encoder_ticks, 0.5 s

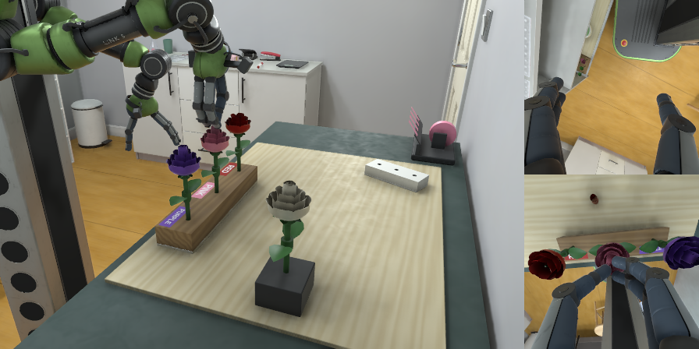R joints -3 -15 125 36 -91 119, 376 -142 1056, 0 0 -100, -34 -94 0, 0, tips 0 -9 144, 12 9 146, -12 7 146. L joints -1 -39 108 0 -100 1, 141 221 868, 15 0 -99, -99 0 -15, 126, tips 0 75 145, 12 -74 147, -12 -74 147. Torso joints 831. Base. Camera 481 -947 1308, -1 91 -42, 100 1 0
2018,1872,3468,2461,1010,3406,0,0,-9,144,12,9,146,-12,7,146,2040,1600,3278,2050,911,2057,126,0,75,145,12,-74,147,-12,-74,147,831,0,0,2048

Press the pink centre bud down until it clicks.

2020,1868,3453,2461,1026,3393,0,0,-3,141,12,3,144,-12,1,144,2039,1601,3278,2051,909,2058,126,0,75,145,12,-74,147,-12,-74,147,831,0,0,2048
